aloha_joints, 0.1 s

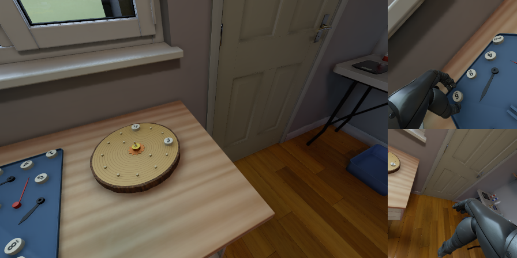R joints 169 81 -89 114 -72 115 -142, 298 -377 363, 1 0 -100, 100 0 1, 96, tips 15 -12 123, 21 106 124, 4 106 125, -13 107 122, -28 104 102. L joints 86 98 -79 74 101 -50 -13, 419 700 43, 0 0 -100, -97 -24 0, 38, tips 15 -20 125, 24 -73 125, 6 -74 126, -10 -40 66, -22 -39 59. Torso joints 159. Base. Head 3 29. Camera 184 6 465, 76 4 -65, 5 -100 -1
[1.499, 1.702, -1.376, 1.290, 1.759, -0.874, -0.224, 0.40, 0.015, -0.020, 0.125, 0.024, -0.073, 0.125, 0.006, -0.074, 0.126, -0.010, -0.040, 0.066, -0.022, -0.039, 0.059, 2.950, 1.412, -1.562, 1.995, -1.256, 2.011, -2.485, 1.00, 0.015, -0.012, 0.123, 0.021, 0.106, 0.124, 0.004, 0.106, 0.125, -0.013, 0.107, 0.122, -0.028, 0.104, 0.102, 0.159, 0.000, 0.000, 0.000, 0.052, 0.510]

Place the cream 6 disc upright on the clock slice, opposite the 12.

[1.454, 1.717, -1.333, 1.430, 1.391, -0.894, 0.399, 0.40, 0.015, -0.020, 0.125, 0.024, -0.074, 0.126, 0.006, -0.074, 0.126, -0.010, -0.040, 0.065, -0.021, -0.039, 0.059, 2.950, 1.412, -1.561, 1.994, -1.256, 2.011, -2.485, 1.00, 0.015, -0.012, 0.123, 0.021, 0.106, 0.124, 0.004, 0.106, 0.125, -0.013, 0.107, 0.122, -0.028, 0.104, 0.102, 0.158, 0.000, 0.000, 0.000, 0.053, 0.509]
